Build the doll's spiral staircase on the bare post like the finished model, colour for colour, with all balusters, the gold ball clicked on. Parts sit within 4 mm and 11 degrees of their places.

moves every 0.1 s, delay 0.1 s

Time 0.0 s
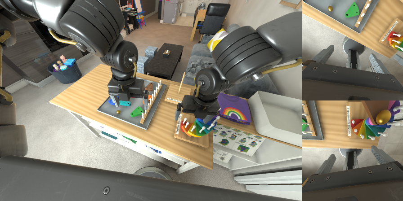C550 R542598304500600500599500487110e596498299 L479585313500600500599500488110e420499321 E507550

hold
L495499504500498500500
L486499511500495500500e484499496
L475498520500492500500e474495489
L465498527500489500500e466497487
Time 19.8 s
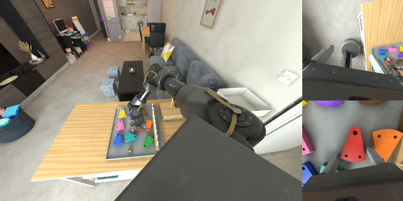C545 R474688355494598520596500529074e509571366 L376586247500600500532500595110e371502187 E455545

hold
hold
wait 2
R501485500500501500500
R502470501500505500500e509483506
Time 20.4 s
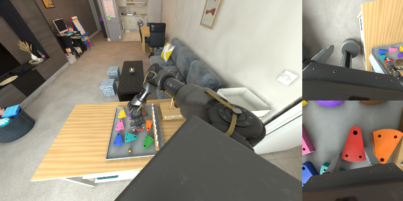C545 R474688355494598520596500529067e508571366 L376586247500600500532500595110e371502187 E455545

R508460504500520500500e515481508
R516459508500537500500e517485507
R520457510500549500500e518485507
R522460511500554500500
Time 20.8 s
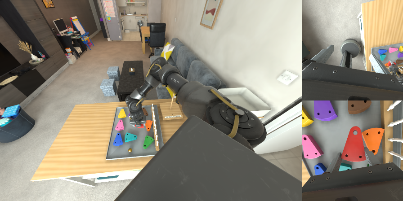C545 R477674357499598521600500503067e514563369 L376586247500600500532500595110e371502187 E455545

R522466511500555499500e510479504
R522473510500555499500e511479504
R521480509500555499500
R521485508500555500500
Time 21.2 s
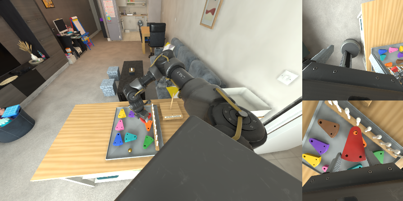C545 R486659361514598516574500433067e520555371 L376585247500600500532500595110e371501187 E455545

R521489508500555500500
R521489508500555500500e525492504
R519489508500555500500e525487504
R518488508500555500500e530490503
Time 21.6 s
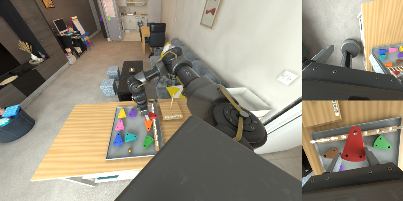C545 R494654364521598501505500400067e529553373 L376585247500600500532500595110e371501187 E455545

R518489508500554500500
R518489508500555500500
R517488509500554500500
R517489509500554500500
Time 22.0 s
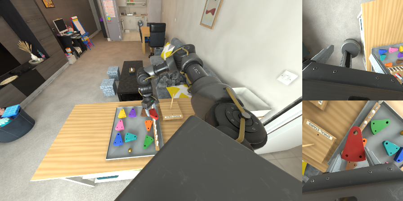C545 R502649368515598486433500426067e544551374 L376585247500600500532500595110e371501187 E455545

R517489510500555500500
R516488510500554500500e543498493
R516488511500554500500
R516488511500555500500
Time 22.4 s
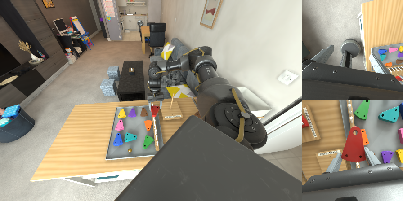C545 R509644372501598479400500493067e561552372 L376585247500600500532500595110e371501186 E455545

R516489511499555500500
R517489512499555500500
R517489513500555500500
R517488513500555500500
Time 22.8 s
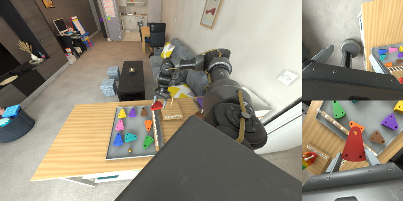C545 R515640377486598484425500566067e578553367 L376585247500600500532500595110e371501187 E455545

R517488513500554500500
R518488514500554500500
R519488514500555500500
R519489513500554500500
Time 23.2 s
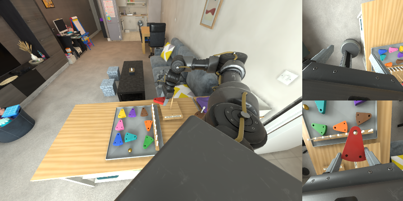C545 R523635382479598499493500600067e591554360 L376585247500600500532500595110e371501187 E455545

R519490513500551500500
R517491511500546500500
R513493508499535500500
R508495505500522500500
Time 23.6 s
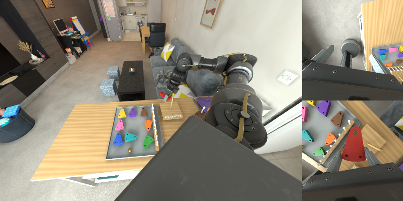C545 R530630388483598513560500580067e597554357 L376585247500600500532500595110e371501187 E455545

R503498503500511500500e500497500
R501499501
hold
hold
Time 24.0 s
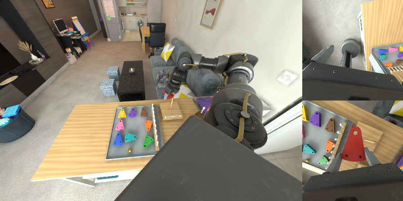C545 R532630389486598516576500565067e597553356 L376586247500600500532500595110e371502187 E455545

R500500499
hold
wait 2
R513500501
R527500503500501500500
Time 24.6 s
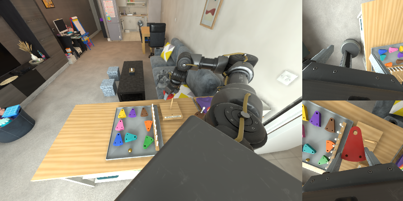C545 R532630389486598516575500566067e597553356 L376586247500600500532500595110e371502187 E455545

R537499503
R537499503
R530500503e517505484
R520500503500501499500e510505489
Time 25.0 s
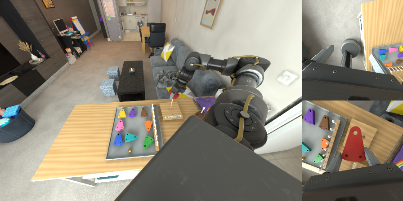C545 R545630390486598516576500565067e606554349 L376586247500600500532500595110e371502187 E455545

R510500501e505504494
hold
hold
hold
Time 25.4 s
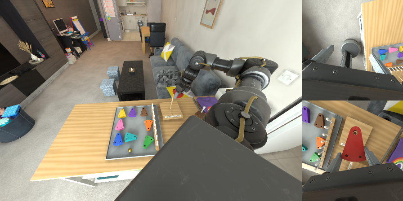C545 R551629391487598516576500564067e609554346 L376585247500600500532500595110e371501186 E455545

hold
R500504500
R499508500500501501500
R499510500
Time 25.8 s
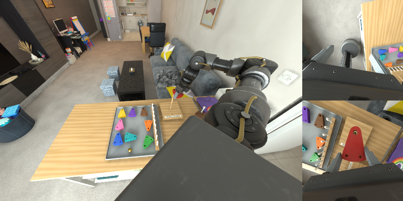C545 R550629391487598516577500564067e608554347 L376585247500600500532500595110e371501187 E455545

R500509500
R500509500
R500507500
R500504500
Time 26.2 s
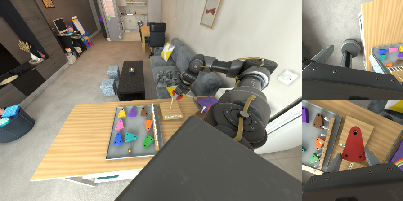C545 R550633391486598516577500564067e609555347 L376585247500600500532500595110e371501186 E455545

hold
hold
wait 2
R500506500
R500513500
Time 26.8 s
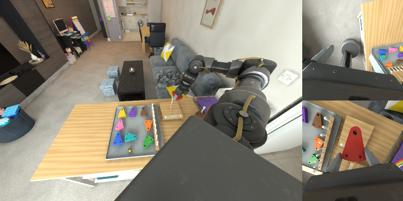C545 R550634391486598516577500564067e609555347 L376585247500600500532500595110e371501187 E455545

R500517500
R500516500
R500516500
R500516500
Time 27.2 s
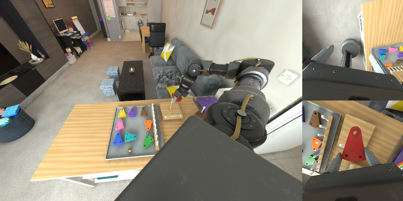C545 R550640391486598516577500564067e608555347 L376585247500600500532500595110e371501187 E455545

R500516500
R500516500
R500516500
R500516500
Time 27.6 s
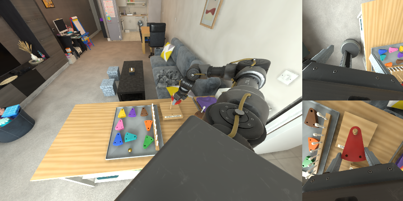C545 R550647391486598516577500564067e606556349 L376585247500600500532500595110e371501187 E455545

R500515500
R500515500
R500516500
R500516500
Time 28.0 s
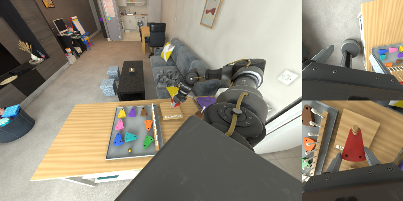C545 R550654391486598516577500564067e605557350 L376585247500600500532500595110e371501187 E455545

R500516500
R500516500
R500516500
R500516500
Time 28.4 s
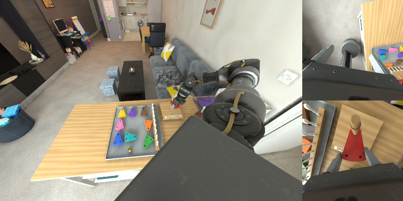C545 R550661391486598516577500564067e603558352 L376585247500600500532500595110e371501187 E455545

R500516500
R500516500
R500515500
R500515500
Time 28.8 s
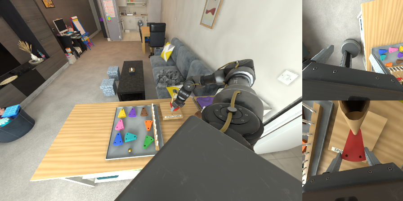C545 R550667391486598516577500564067e600560354 L376585247500600500532500595110e371501187 E455545

R500516500
R500516500
R500516500
R500515500
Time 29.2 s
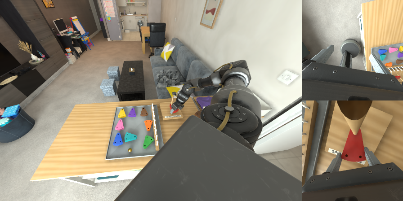C545 R550675391486598516577500564067e596563356 L376585247500600500532500595110e371501187 E455545

R500514499
R500513499
R500510500
R500506500
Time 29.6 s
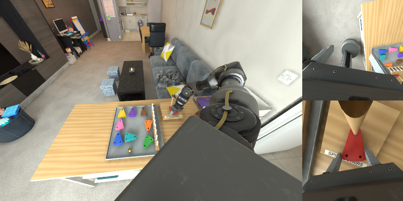C545 R550680391486598516577500564067e594565357 L376585247500600500532500595110e371501186 E455545

R500502500
R500501500500500500510
R500501500500500500507e496498503
Re496498503
